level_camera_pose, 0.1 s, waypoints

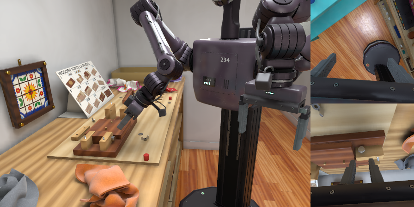R -140 340 766, -64 76 11, -16 0 -99, 27. L 250 242 455, 0 100 0, -69 0 73, 110. Base. Camera 1279, -1 32 95, 100 4 0
R465585442436576511484500401027 L563561364500600500431500573110 B500500500

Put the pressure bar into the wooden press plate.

R463580442436576511483500401027 L562561364500600500431500573110
